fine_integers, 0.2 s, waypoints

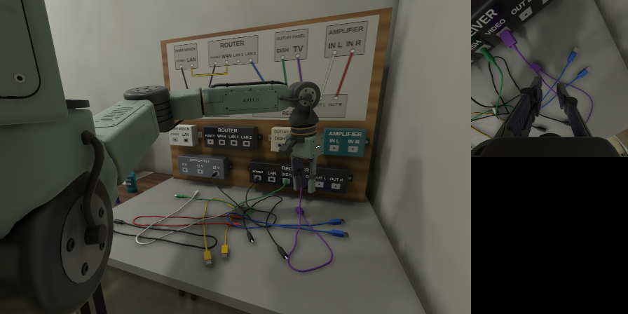R 755 -197 899, 13 -9 -99, -57 -82 0, 27. Base. Camera 154 -213 1130, 90 35 -25, 35 -94 -2
75451,-19713,89940,29489,-9198,2387,2673,0,0,0

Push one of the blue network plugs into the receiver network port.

72672,-21682,89540,27016,-14399,2015,2680,3,1,0
